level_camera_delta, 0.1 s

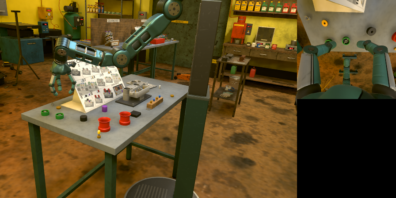R -408 403 1122, 0 100 0, 56 0 -83, 62, tips 0 -39 152, 34 20 153, -34 19 153. Base. Camera 545, 2 35 94, 100 -7 0

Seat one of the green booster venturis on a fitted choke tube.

R501500499500500500499t500500500i500500500m500500500 B500500500
